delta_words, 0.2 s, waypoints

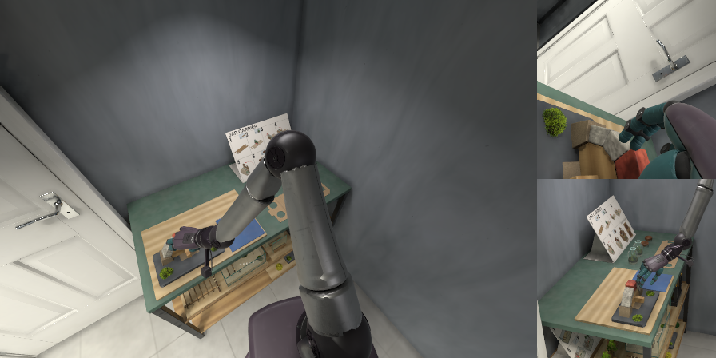R -309 697 338, -30 91 29, -95 -30 -5, 57, tips 15 11 124, 24 82 125, 6 82 125, -10 40 66, -22 39 60. Camera 839, 0 71 71, 100 0 0

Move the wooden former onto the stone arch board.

R right 2 down 8 near 5 tipaway 9 ccw 6 tipright 2 open 1t500499500i500500500m500500500r500500500l500500499
